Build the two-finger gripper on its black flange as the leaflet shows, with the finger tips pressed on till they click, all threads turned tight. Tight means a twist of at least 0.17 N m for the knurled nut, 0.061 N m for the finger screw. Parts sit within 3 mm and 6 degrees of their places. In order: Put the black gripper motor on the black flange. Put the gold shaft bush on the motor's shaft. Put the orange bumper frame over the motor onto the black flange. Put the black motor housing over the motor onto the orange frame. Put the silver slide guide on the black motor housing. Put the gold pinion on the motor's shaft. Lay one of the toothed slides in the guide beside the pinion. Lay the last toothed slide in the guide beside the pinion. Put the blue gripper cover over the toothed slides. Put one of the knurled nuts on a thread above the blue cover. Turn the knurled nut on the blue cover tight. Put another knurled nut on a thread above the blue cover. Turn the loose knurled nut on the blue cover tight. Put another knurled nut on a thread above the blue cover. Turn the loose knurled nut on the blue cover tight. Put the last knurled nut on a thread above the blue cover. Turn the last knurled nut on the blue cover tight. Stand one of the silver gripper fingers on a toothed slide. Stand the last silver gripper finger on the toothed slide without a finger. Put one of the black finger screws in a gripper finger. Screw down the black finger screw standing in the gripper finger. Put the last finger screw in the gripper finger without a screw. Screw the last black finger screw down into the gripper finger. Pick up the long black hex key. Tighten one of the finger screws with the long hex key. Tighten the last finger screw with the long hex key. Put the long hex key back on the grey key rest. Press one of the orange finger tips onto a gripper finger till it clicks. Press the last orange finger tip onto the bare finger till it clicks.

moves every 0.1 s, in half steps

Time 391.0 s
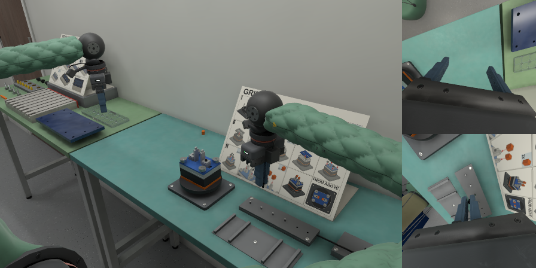C527 R533634426500600500584500554007e600585322 L406611522500600500473500596088e297561456

R408448575502486501500e453482623
R412448573503488499500e451476614
R409448573502488501500e442480617
R411450574502488501500e439484610
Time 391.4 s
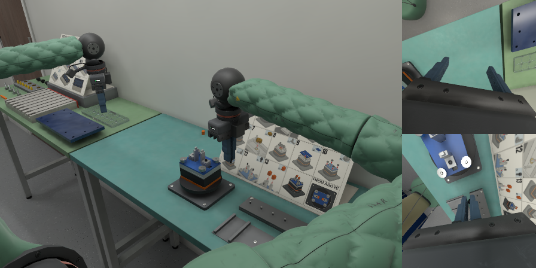C527 R510623445500600500578500563007e589580347 L406611522500600500473500596088e297561456

R415448572502488501500e435478606 Le516498509
R416452570500488500500
R426468560500488500500
R438486550503490499500
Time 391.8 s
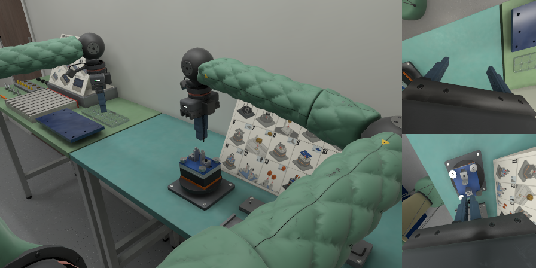C527 R492614460500600499572501569007e576575366 L406611522500600500473500596088e297561456

R456508535503494499500
R471524523502496501500
R488536509
R495540502
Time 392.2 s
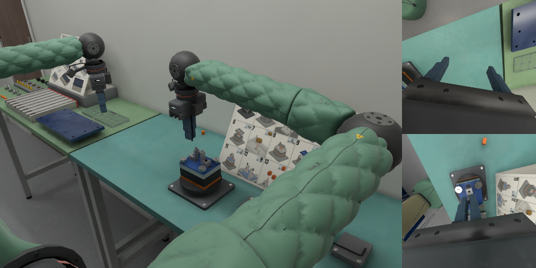C527 R485618466500600500570500572007e570577373 L406611522500600500473500596088e297561456

R499534497
R500524496
R500510496
hold
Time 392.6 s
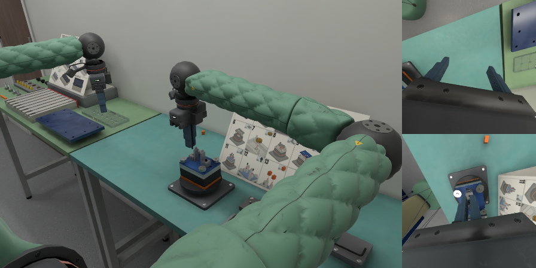C527 R485624466500600500570500572007e571580373 L406611522500600500473500596088e297561456

hold
hold
hold
hold
R502496496
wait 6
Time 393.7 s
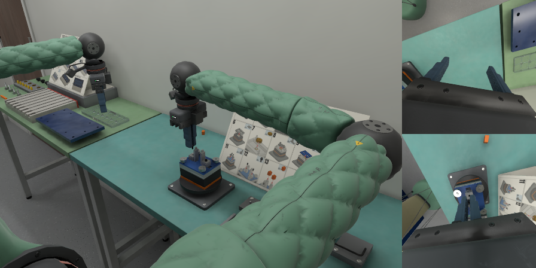C527 R485624466500600500570500572007e571580372 L406611522500600500473500596088e297561456

R502508496
R502516496
R501518498
R501516498
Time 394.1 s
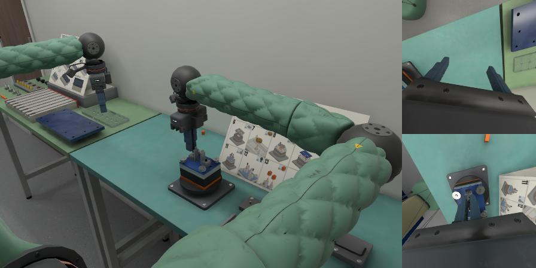C527 R486628466500600500570500572007e571582372 L406611522500600500473500596088e297561456

R499512497
R499506497
R500504496
R502504496
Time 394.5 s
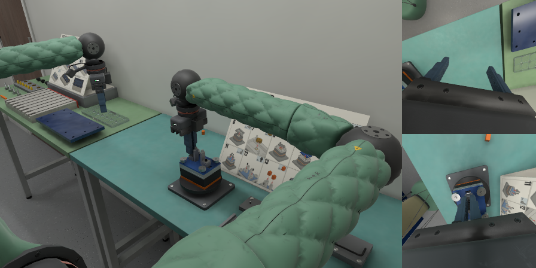C527 R485630466500600500570500572007e571583372 L406611522500600500473500596088e297561456

R501502498
hold
hold
hold
R500498496
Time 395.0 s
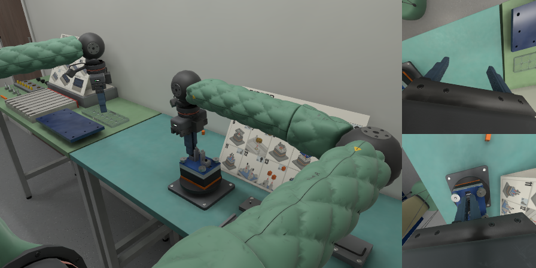C527 R485631466500600500570500572007e571584372 L406611522500600500473500596088e297561456

R500502496
hold
hold
R503500499498534499500
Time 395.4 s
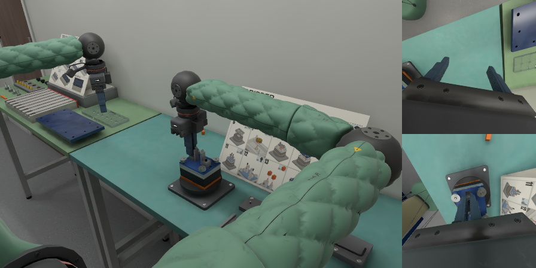C527 R485631466500600500570500572007e571584372 L406611522500600500473500596088e297561456

R504500500498568499500
R504500500500582500500
R505500498503578499510
R504500497501548498506
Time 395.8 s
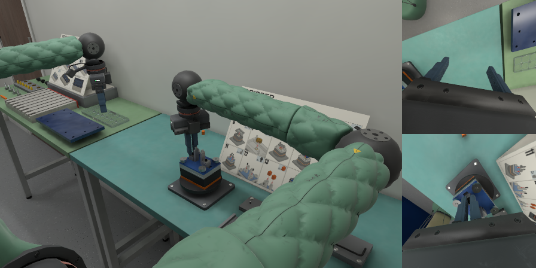C527 R486631466500600500594500533007e571585372 L406611522500600500473500596088e297561456

R502500496500518500500
hold
hold
hold
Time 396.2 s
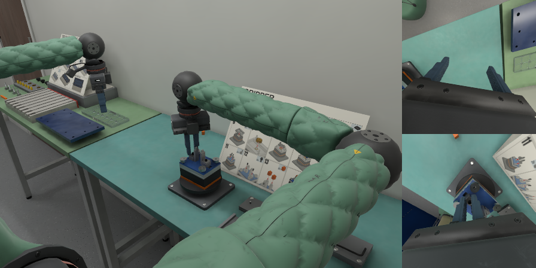C527 R486631466500600500598500519013e571585372 L406611522500600500473500596088e297561456

R499496497500456500500
R497496496500410500500
R496496495500392500500
R495496493500392500500
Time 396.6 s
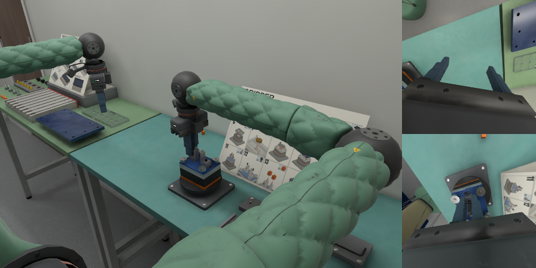C527 R486631466500600500569500573013e571584372 L406611522500600500473500596088e297561456

R496496491500396500500
R498496492500404500487
R499496493499432502500
R500496496499472502500
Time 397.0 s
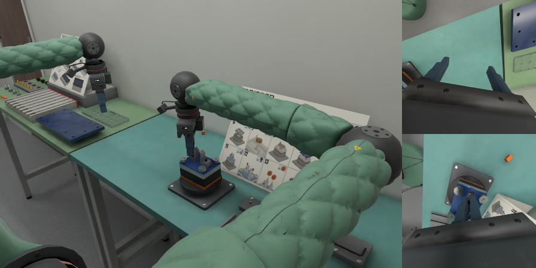C527 R485631465500600499516500599007e571583372 L406611522500600500473500596088e297561456

R501498498500494500500
hold
R501498498502528501500
R502498501502572501500
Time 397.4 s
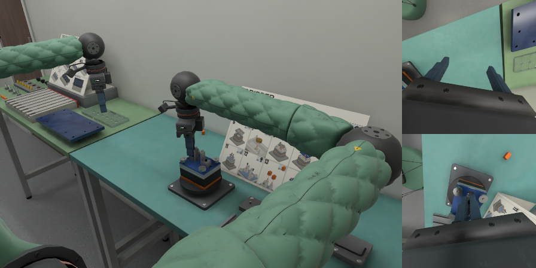C527 R485631465500600500530500595007e571583372 L406611522500600500473500596088e297561456

R504498502500600500500
R504498502500610500500e490506510
R504498500501606498500
R505498498501598498500
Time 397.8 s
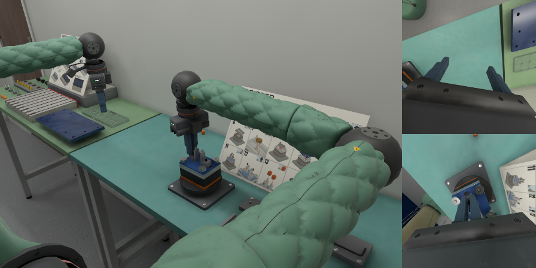C527 R486631466500600500585500553007e571584372 L406611522500600500473500596088e297560456

R505498498500578500510
R504498497500544500506
hold
hold
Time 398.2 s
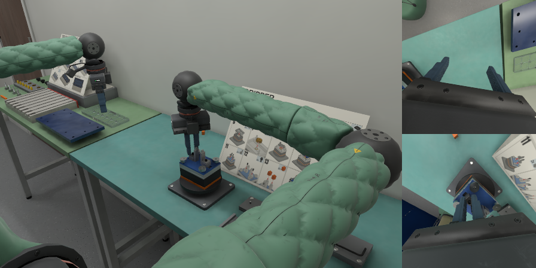C527 R486631466500600499598500518013e571585372 L406611522500600500473500596088e297560456

R499496497500486500500
R497496496500446500500
R496496495502408501500
R496496495502394501500
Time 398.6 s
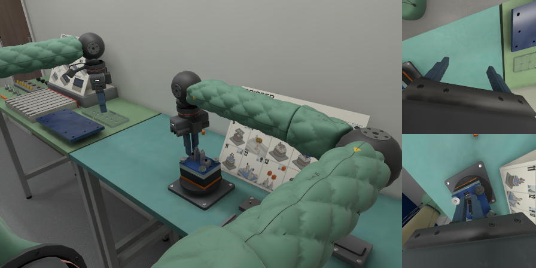C527 R486631466500600500579500562013e571584372 L406611522500600500473500596088e297560456

R497496494500394500500
R498496492500400500500
R498496492500410500487
R499498493500440500500
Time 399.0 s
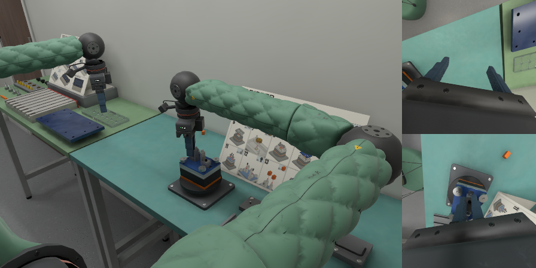C527 R485631465501600500520500598012e571583372 L406611522500600500473500596088e297560456

R500498496
R501498498499496502500
R501498498500502500500
R501498498500536500500
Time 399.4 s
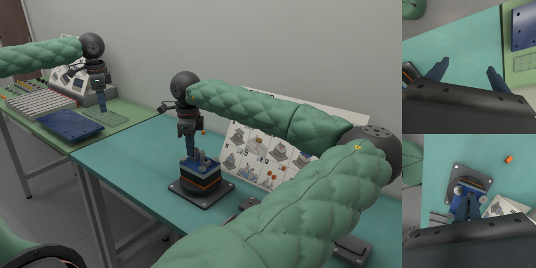C527 R485631465500600500516500599007e571583372 L406611522500600500473500596088e297560456

R502498501500580500500
R504498502500604500500
R504498502500608500500
R504498500500604500500
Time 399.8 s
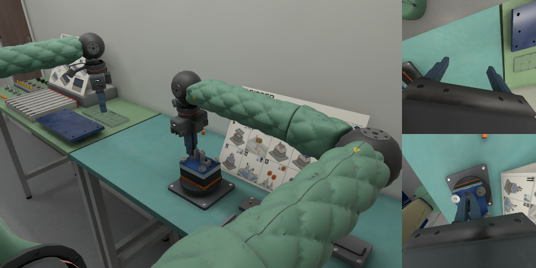C527 R486631466500600499581500558007e570584372 L406611522500600500473500596088e297560456

R505498498501598498500
R505498498501574498510
R504498497500536500506
R501498498
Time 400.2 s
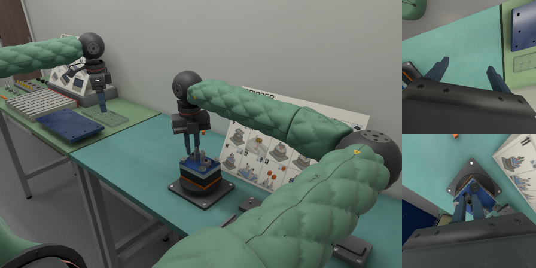C527 R487631466500600499598500519013e571585372 L406611522500600500473500596088e297560456

hold
R499496497500480500500
R497496496502438501500
R494498494502404501500
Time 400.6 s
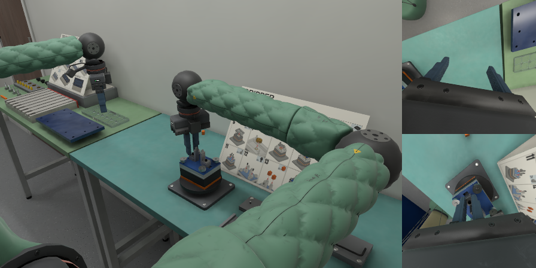C527 R486631466500600500588500548013e571585372 L406611522500600500473500596088e297560456

R495498493500392500500
R498496492500396500500e493494508
R498496492500402500500
R499496493500412500487
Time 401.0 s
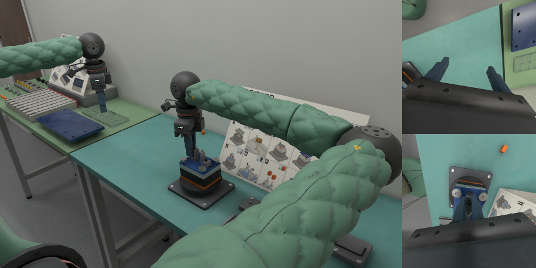C527 R485631465501600500531500595013e571583372 L406611522500600500473500596088e297560456

R498498495500448500500
hold
hold
R501496498500508500500
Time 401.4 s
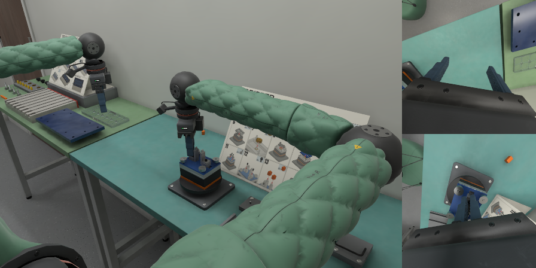C527 R485631465501600500516500599007e571583372 L406611522500600500473500596088e297560456

R503496499500546500500
R504496502502586501500
R504498502502602501500
R504496502500608500500
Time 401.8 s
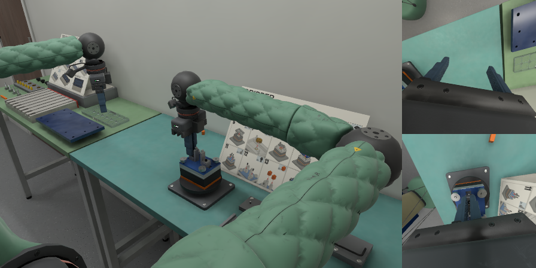C527 R486631466500600500571500570007e571584372 L406611522500600500473500596088e297560456

R504496500500602500500
R505498498501594498510
R504498497501566498505
R502496496500530500500
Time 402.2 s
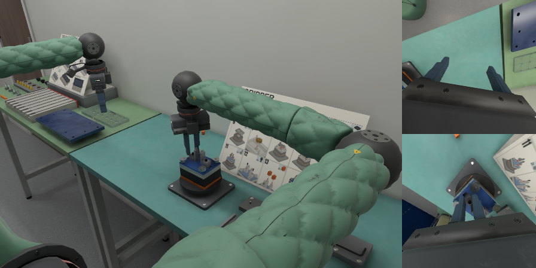C527 R486631466500600500598500519017e571585372 L406611522500600500473500596088e297560456

hold
R501498498500500500500
hold
hold
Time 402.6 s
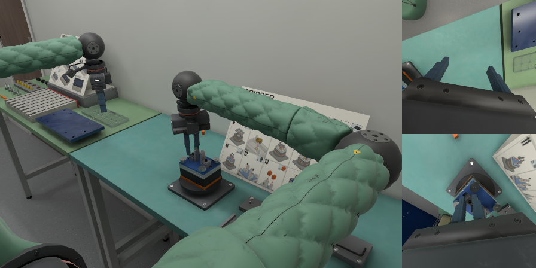C527 R486631466500600500598500519012e570585372 L406611522500600500473500596088e297560456

hold
hold
R498496495500454500500
R496496495500410500500
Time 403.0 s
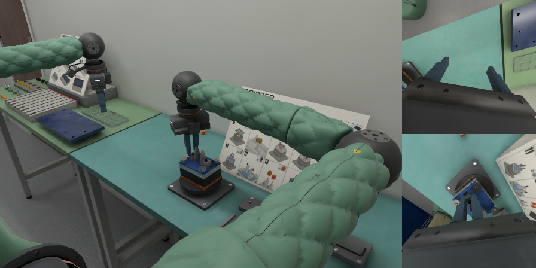C527 R486631466501600500591500541012e571585372 L406611522500600500473500596088e297560456

R496496495500392500500
R497496494500392500500
R498496492499396502500
R498496492499410502488
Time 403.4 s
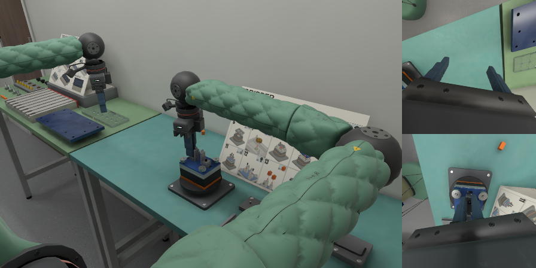C527 R485631465500600499537500593012e571584372 L406611522500600500473500596088e297560456

R498498495502438501500e493494508
R500498496502470501500
hold
hold
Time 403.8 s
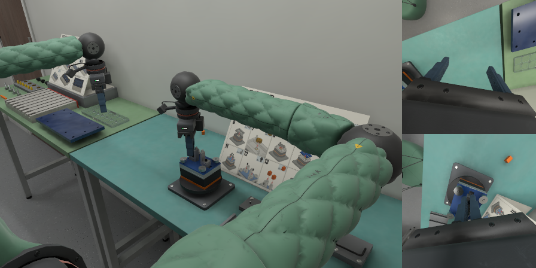C527 R485631465500600500517500599007e571582372 L406611522500600500473500596088e297560456

R501498498500530500500
R502498501500572500500
R504498502500600500500
R504498502500608500500
